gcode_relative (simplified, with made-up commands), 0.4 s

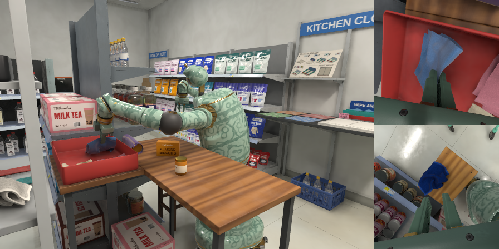R 360 -396 111, 7 -11 -99, -100 -2 -7, 21. L 627 403 82, 33 -36 -87, -58 65 -49, 3. Base. Camera 123 1380 374, 10 -97 -20, -99 -11 2

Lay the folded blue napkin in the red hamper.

T2 G91 G1 X-16.2 Y19.9 Z-16.9 A0.6 B0.4 C0.0 S0.0
